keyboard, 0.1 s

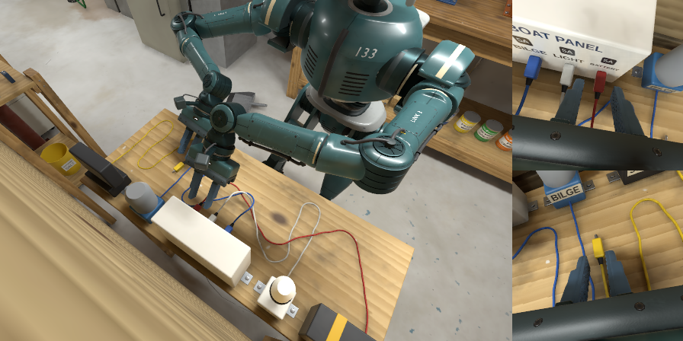R -189 615 435, -46 68 -57, -77 1 64, 22. L -121 568 269, -35 79 -51, -84 -1 55, 36. Camera 658, 2 85 52, 100 -2 0

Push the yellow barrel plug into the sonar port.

R> a4 f6 s5 L> d18 r7 s3 k1
